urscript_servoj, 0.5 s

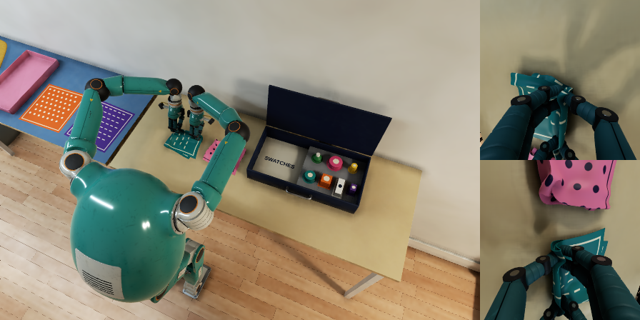R joints 117 34 -87 74 -68 87 62, 501 -2 29, -28 1 -96, -96 -1 28, 0, tips 0 -10 144, 12 7 145, -12 5 146. L joints 119 50 -95 85 -65 83 56, 502 104 29, -27 0 -96, 96 -1 -27, 0, tips 0 13 145, 12 -4 145, -12 -3 146. Torso joints 382. Base. Camera -221 -570 1329, 45 22 -87, 38 -93 -4
servoj([2.0460, 0.5987, -1.5176, 1.2872, -1.1896, 1.5177, 1.0797]) # right
rq_move(255) # right
set_thumb([0.000, -0.010, 0.144]) # right
set_index([0.012, 0.007, 0.145]) # right
set_middle([-0.012, 0.005, 0.146]) # right
servoj([2.0798, 0.8674, -1.6550, 1.4889, -1.1376, 1.4431, 0.9701]) # left
rq_move(255) # left
set_thumb([0.000, 0.013, 0.145]) # left
set_index([0.012, -0.004, 0.145]) # left
set_middle([-0.012, -0.003, 0.146]) # left
set_torso([0.382])
set_base([0.000, 0.000, 0.0000])

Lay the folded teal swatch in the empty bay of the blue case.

servoj([2.0720, 0.6198, -1.5184, 1.3402, -1.2071, 1.5065, 1.1211]) # right
rq_move(181) # right
set_thumb([0.000, -0.031, 0.145]) # right
set_index([0.012, 0.030, 0.147]) # right
set_middle([-0.012, 0.030, 0.147]) # right
servoj([2.1012, 0.8921, -1.6523, 1.5348, -1.1564, 1.4291, 1.0058]) # left
rq_move(184) # left
set_thumb([0.000, 0.030, 0.145]) # left
set_index([0.012, -0.029, 0.146]) # left
set_middle([-0.012, -0.029, 0.146]) # left
set_base([0.000, 0.000, 0.0001])
